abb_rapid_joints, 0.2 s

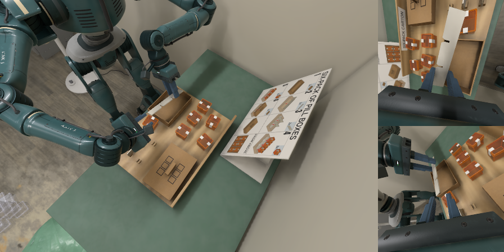R joints 83 37 -85 63 -42 87 -54, 520 -135 151, -32 73 -61, 89 0 -46, 26. L joints 80 21 -81 108 -126 96 -7, 483 26 127, 48 0 -88, -88 -1 -48, 29. Torso joints 382. Camera 807 -271 739, -26 35 -90, 70 71 8
T_ROB_R: MoveAbsJ [83.3,37.2,-85.3,63.3,-42.4,86.8,-54.3], vmax, fine, tool0;
T_ROB_R: g_MoveTo 26.1;
T_ROB_L: MoveAbsJ [79.8,20.7,-80.6,107.9,-126.0,95.6,-7.3], vmax, fine, tool0;
T_ROB_L: g_MoveTo 28.9;
Set_torso [382.4];

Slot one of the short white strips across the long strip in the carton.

T_ROB_R: MoveAbsJ [82.8,32.6,-84.9,59.7,-38.8,87.0,-46.6], vmax, fine, tool0;
T_ROB_L: MoveAbsJ [80.4,20.4,-82.8,110.9,-132.7,93.9,-6.1], vmax, fine, tool0;
T_ROB_L: g_MoveTo 0.4;
